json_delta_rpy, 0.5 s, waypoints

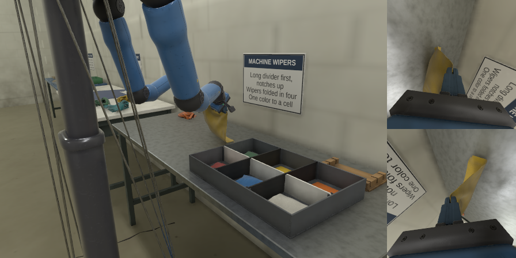R 605 212 186, 62 50 -61, -70 1 -71, 2. L 603 432 187, 70 -14 -70, 71 0 71, 2. Base. Camera -247 -909 512, 49 82 -29, 85 -52 -5

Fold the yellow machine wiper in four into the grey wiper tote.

{"right": {"position": {"x": -41.1, "y": 9.2, "z": -34.3}, "rotation": {"roll": -0.1, "pitch": 0.9, "yaw": 0.0}, "grip": 0.00}, "left": {"position": {"x": -42.4, "y": 9.4, "z": -35.1}, "rotation": {"roll": -0.3, "pitch": 0.5, "yaw": 0.0}, "grip": 0.00}}
